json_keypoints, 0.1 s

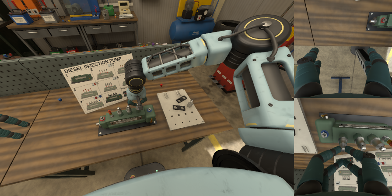R 441 -30 180, 24 1 -97, -6 100 0, 5, tips 18 -11 130, 19 11 130, -19 5 128, -19 -5 128. L 316 399 305, 0 0 -100, 0 -100 0, 112, tips 19 66 131, 19 -66 131, -19 -66 131, -19 66 131. Base. Head -13 52. Camera 127 -14 596, 60 -14 -78, -22 -98 0
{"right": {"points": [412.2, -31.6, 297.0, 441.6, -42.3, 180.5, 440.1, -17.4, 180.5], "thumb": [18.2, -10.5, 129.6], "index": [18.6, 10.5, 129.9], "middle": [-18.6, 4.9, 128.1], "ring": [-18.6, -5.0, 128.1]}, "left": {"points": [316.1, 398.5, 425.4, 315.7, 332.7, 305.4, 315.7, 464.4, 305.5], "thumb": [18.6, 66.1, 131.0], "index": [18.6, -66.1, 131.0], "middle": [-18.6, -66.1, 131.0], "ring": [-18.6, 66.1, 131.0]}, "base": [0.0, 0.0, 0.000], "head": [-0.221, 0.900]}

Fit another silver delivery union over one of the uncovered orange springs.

{"right": {"points": [413.7, -23.9, 296.3, 432.6, -48.9, 180.1, 443.8, -32.4, 180.1], "thumb": [19.1, 10.5, 118.0], "index": [18.6, -21.2, 109.1], "middle": [-18.6, -20.4, 110.3], "ring": [-18.6, 20.3, 110.4]}, "left": {"points": [316.0, 398.1, 425.7, 315.7, 332.2, 305.7, 315.7, 463.9, 305.7]}}
